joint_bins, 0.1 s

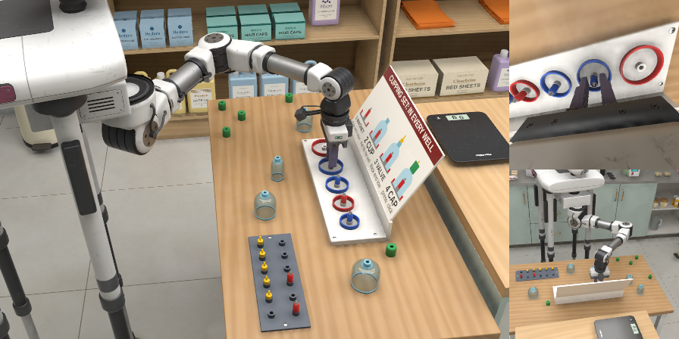R joints -47 95 87 105 85 92 135, 731 -49 44, 0 0 -100, 22 98 0, 22. Torso joints 539. Base. Camera 163 -1193 991, 24 76 -61, 95 -31 -2

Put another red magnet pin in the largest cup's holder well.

128 129 127 128 127 129 128 62 128 128 128 128
